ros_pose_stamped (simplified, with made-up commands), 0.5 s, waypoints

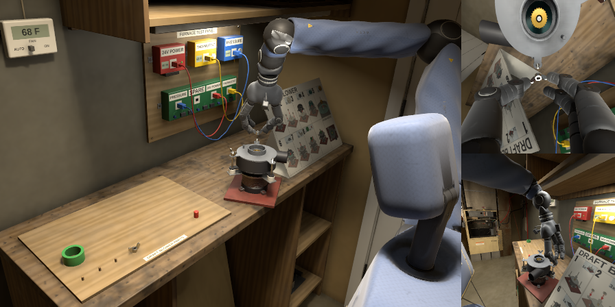R 686 -414 189, 25 -20 -95, 81 58 9, 27, tips 0 -26 177, 15 25 179, -15 21 177. Base. Camera -30 583 654, 58 -70 -42, -76 -65 4
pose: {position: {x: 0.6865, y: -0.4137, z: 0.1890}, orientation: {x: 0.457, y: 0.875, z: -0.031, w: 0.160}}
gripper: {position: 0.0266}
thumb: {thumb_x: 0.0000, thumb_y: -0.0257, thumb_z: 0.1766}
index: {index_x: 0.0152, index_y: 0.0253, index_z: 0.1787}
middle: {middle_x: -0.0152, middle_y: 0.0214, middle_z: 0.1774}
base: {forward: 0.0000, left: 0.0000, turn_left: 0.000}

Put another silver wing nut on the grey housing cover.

pose: {position: {x: 0.6782, y: -0.4031, z: 0.1780}, orientation: {x: 0.457, y: 0.875, z: -0.031, w: 0.160}}
gripper: {position: 0.0117}
thumb: {thumb_x: 0.0000, thumb_y: -0.0235, thumb_z: 0.1762}
index: {index_x: 0.0152, index_y: 0.0205, index_z: 0.1776}
middle: {middle_x: -0.0152, middle_y: 0.0219, middle_z: 0.1774}
base: {forward: -0.0001, left: -0.0001, turn_left: 0.000}
